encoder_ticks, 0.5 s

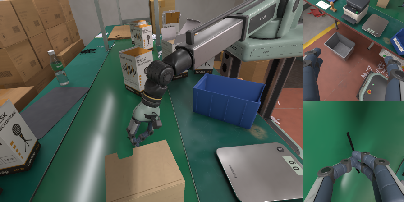R joints 55 81 240 -5 -57 12, 464 -800 791, 17 -38 -91, 38 -83 42, 0, tips 0 0 142, 12 5 146, -12 4 147. L joints -6 104 9 33 -77 39, 549 -17 1042, 35 -58 -74, -84 -54 2, 126, tips 0 75 145, 12 -74 147, -12 -74 147. Torso joints 607. Camera 848 -739 1210, -83 0 -56, 5 100 -8
2677,2970,240,1990,1402,2186,0,0,0,142,12,5,146,-12,4,147,1978,3234,9,2428,1168,2497,126,0,75,145,12,-74,147,-12,-74,147,607

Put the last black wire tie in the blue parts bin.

2686,3065,201,2039,1200,2077,0,0,18,130,12,-14,136,-12,-16,135,1978,3234,9,2428,1168,2497,126,0,75,145,12,-74,147,-12,-74,147,607
